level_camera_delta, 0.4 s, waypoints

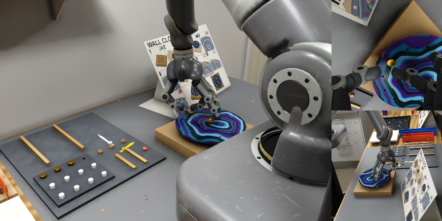R 67 442 901, 9 100 -2, 97 -9 -21, 18, tips 0 -23 157, 30 95 176, 0 19 160, -30 97 176. Base. Camera 529, 0 44 90, 100 1 0

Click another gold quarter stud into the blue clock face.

R363510417500482502500t500501500i500528482m500501500r500527482 B500500500
